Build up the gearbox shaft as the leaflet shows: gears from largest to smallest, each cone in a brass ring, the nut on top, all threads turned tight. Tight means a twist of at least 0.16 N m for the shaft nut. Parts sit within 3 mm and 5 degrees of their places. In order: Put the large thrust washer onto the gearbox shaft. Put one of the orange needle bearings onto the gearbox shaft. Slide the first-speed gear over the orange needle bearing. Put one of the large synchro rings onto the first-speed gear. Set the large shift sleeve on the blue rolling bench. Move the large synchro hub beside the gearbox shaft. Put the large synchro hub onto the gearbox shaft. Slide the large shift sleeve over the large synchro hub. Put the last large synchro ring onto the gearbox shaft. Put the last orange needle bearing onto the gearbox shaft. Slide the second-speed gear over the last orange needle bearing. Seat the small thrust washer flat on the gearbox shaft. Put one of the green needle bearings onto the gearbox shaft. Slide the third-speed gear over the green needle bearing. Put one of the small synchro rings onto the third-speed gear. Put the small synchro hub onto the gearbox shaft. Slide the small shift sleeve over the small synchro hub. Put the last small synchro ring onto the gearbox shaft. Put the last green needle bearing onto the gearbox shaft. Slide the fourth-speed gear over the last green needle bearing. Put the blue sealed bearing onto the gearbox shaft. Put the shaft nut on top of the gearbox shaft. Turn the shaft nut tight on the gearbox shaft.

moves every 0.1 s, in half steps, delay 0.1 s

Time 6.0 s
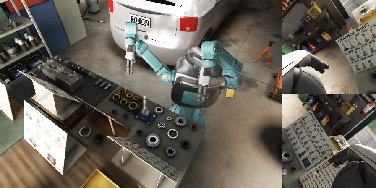C548 R477663455500600500481500402096t515488623i521606624m504606625e488672521 L567663398500600500518500598096t515512623i521394624m504394625e623663440

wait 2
R496504505499502497500
R488510510495504491500
R481518515493508488500
R476528517491510482500
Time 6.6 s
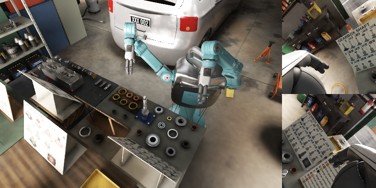C548 R476665456504600498479499402096t515488623i521606624m504606625e487673522 L567663398500600500518500598096t515512623i521394624m504394625e623663440

R474534516489512477500
R473542514488512474500
R475548506488512470500e464568514
R481552497487510467500e462574504
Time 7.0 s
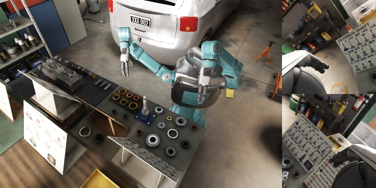C548 R471672459520597489471495404096t515488623i521606624m504606625e480684525 L567663398500600500518500598096t515512623i521394624m504394625e623663440

R490552484487506467500
R502550470488502465500
R517544457490498466500
R535534448490494471500e464570447
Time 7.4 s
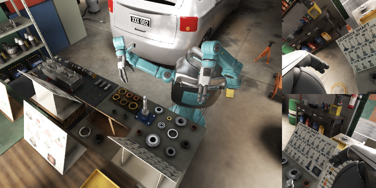C548 R471683454543588479466495406096t515488623i521606624m504606625e472701524 L567663398500600500518500598096t515512623i521394624m504394625e623663440

R550520440493490474500e467560430
R563508435494488479500e473546420
R576498437495486484500e482534415
R585488439495486488500e487518413 Le506496496
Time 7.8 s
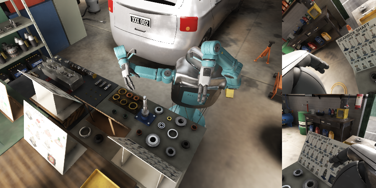C548 R483686442559578479472495404096t515488623i521606624m504606625e466713510 L567663398500600500518500598096t515512623i521394624m504394625e623663440

R584496434500484496500e493504414
R576514426506482505500e499494420 Le496504503
R571524428508482511500e503490426
R566522439506484514500e506484438
